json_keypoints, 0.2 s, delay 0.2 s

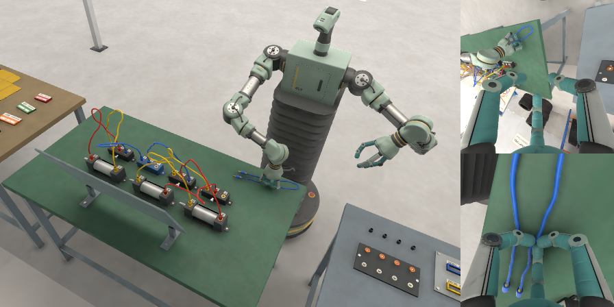R 449 -4 0, -1 0 -100, 100 -4 -1, 2, tips 0 -13 132, 7 4 132, -5 4 132. L 428 332 329, 19 -51 -84, -29 79 -55, 40, tips 0 28 147, 25 -14 147, -24 -14 147. Base. Camera 1463 197 1234, -65 -27 -71, -44 90 6
{"right": {"points": [449.8, -3.4, 120.2, 437.9, -3.4, 0.2, 460.2, -4.2, 0.1], "thumb": [0.0, -12.6, 132.4], "index": [6.7, 4.5, 132.1], "middle": [-5.4, 4.0, 131.8]}, "left": {"points": [406.0, 393.7, 429.7, 419.8, 355.7, 312.7, 437.1, 308.2, 345.8], "thumb": [0.0, 28.2, 146.5], "index": [24.5, -14.4, 146.9], "middle": [-24.3, -14.0, 146.9]}, "base": [0.0, 0.0, 0.000]}

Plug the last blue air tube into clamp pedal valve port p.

{"right": {"points": [449.0, -8.8, 208.8, 439.5, 1.6, 89.2, 459.4, 0.7, 89.2], "thumb": [0.0, -8.3, 129.7], "index": [2.1, 1.4, 128.7], "middle": [-1.9, 1.2, 128.8]}, "left": {"points": [406.0, 393.4, 430.0, 419.9, 355.4, 313.0, 437.1, 308.1, 345.9], "thumb": [0.0, 28.7, 146.7], "index": [24.9, -14.5, 147.2], "middle": [-25.2, -14.7, 146.3]}, "base": [0.0, 0.1, 0.000]}
